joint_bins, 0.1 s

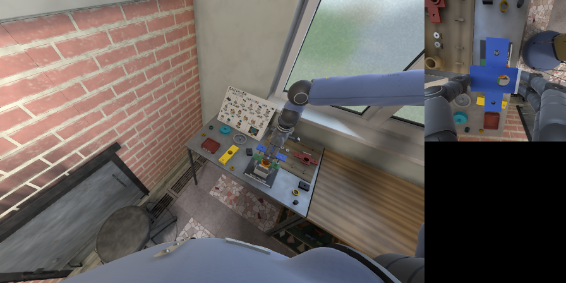R joints 102 53 -118 122 -71 -4 7, 617 -310 1019, 0 0 -100, -86 51 0, 93, tips 0 -59 177, 15 57 178, -15 57 178. Torso joints 864. Base. Head 2 50. Camera 134 -5 1675, 64 3 -77, 4 -100 0

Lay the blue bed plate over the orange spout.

127 128 128 128 128 127 128 132 128 128 128 128 128 128 128 128 128 128 128 128 128 128 128
